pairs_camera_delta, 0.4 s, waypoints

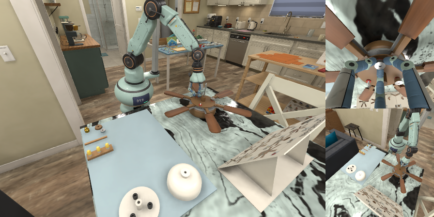R 228 -93 963, 8 89 45, 99 -2 -15, 20, tips 0 -17 146, 16 9 146, -16 11 147. Base. Camera 574, 0 -82 -57

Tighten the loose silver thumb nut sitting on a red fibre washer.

position x=+0 y=+0 z=-1 rotation rx=+4.5 ry=+45.7 rz=+22.9 grip=-15 thumb thumb_x=+0 thumb_y=+8 thumb_z=-3 index index_x=-11 index_y=-6 index_z=-5 middle middle_x=+10 middle_y=-8 middle_z=-6 | base forward=+0 left=+0 turn_left=+0.0
